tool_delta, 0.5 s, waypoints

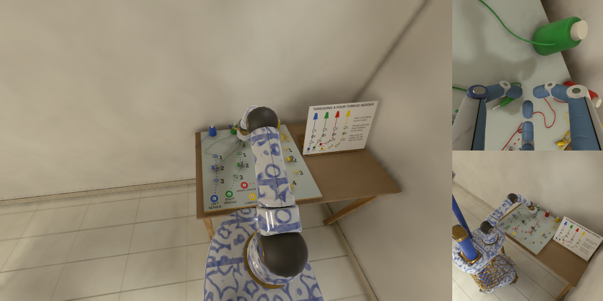R 112 780 726, 5 89 45, 82 -29 49, 20, tips 0 -18 132, 15 9 132, -15 9 133. Base. Head -6 51. Camera 1596, 0 78 62, 100 0 0

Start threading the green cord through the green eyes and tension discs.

R500498502498502522500t500500500i500500500m500500500 B500500500 E501500
